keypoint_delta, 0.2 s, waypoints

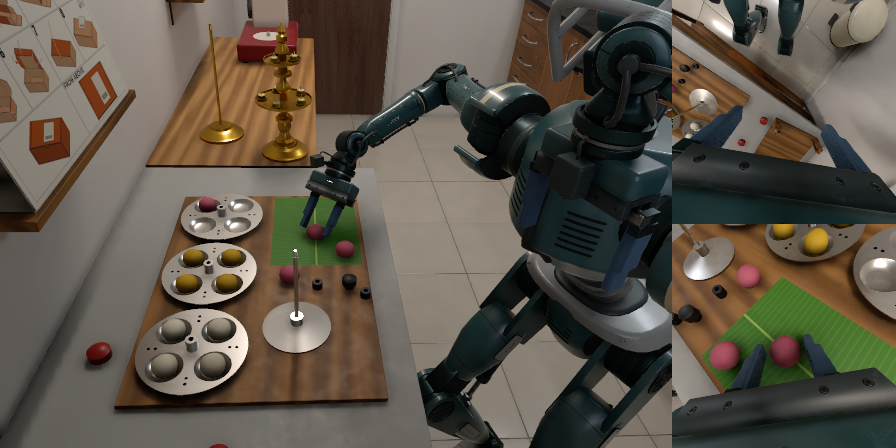R -27 691 957, -38 74 -56, -83 0 56, 52. L 264 338 444, 0 100 0, 44 0 -90, 110. Base. Camera 729, 2 58 81, 100 -3 0

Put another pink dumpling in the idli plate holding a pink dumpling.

R501500500486501508513501491 B500500500
